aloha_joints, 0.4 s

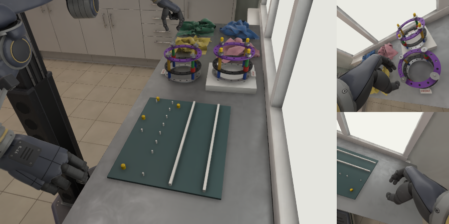R joints 92 59 -43 98 80 -99 2, 381 -450 231, 3 34 -94, 100 -9 0, 32, tips 15 23 125, 24 70 126, 7 70 125, -10 40 66, -21 39 60. L joints 103 96 -81 118 75 -67 43, 387 425 219, 0 0 -100, -92 -39 0, 36, tips 15 -21 124, 24 -72 125, 7 -73 125, -10 -40 66, -22 -39 60. Torso joints 659. Base. Camera 675 -721 641, -22 76 -62, 97 24 -4
[1.797, 1.671, -1.409, 2.059, 1.316, -1.168, 0.742, 0.37, 0.015, -0.021, 0.124, 0.024, -0.072, 0.125, 0.007, -0.073, 0.125, -0.010, -0.040, 0.066, -0.022, -0.039, 0.060, 1.598, 1.024, -0.751, 1.703, 1.400, -1.733, 0.030, 0.33, 0.015, 0.023, 0.125, 0.024, 0.070, 0.126, 0.007, 0.070, 0.125, -0.010, 0.040, 0.066, -0.021, 0.039, 0.060, 0.659, 0.000, 0.000, 0.000]

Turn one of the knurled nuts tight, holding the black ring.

[1.801, 1.668, -1.411, 2.058, 1.316, -1.166, 0.737, 0.37, 0.015, -0.021, 0.124, 0.024, -0.071, 0.125, 0.007, -0.073, 0.125, -0.010, -0.040, 0.066, -0.021, -0.039, 0.060, 1.599, 1.024, -0.751, 1.704, 1.400, -1.733, 0.030, 0.33, 0.015, 0.023, 0.125, 0.024, 0.071, 0.126, 0.007, 0.070, 0.125, -0.010, 0.040, 0.065, -0.021, 0.039, 0.060, 0.659, 0.000, 0.000, 0.000]
